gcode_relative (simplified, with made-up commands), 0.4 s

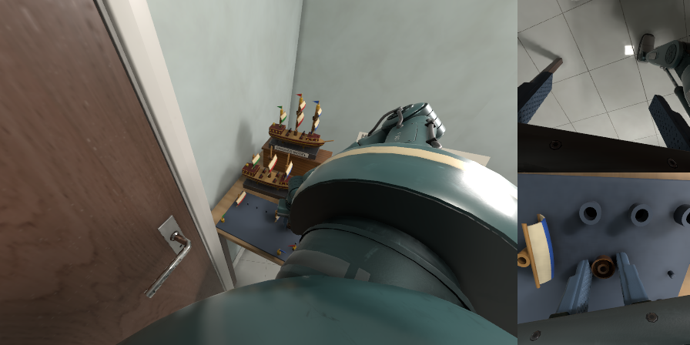R 236 -426 22, 0 0 -100, -87 -49 0, 29. L 76 426 76, -1 1 -100, -1 -100 -1, 110. Base. Head -49 41. Camera 85 -63 623, 49 -57 -66, -75 -66 0

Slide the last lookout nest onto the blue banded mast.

T1 G91 G1 X0.6 Y0.5 Z-0.3 A0.0 B0.0 C0.0 S17.6
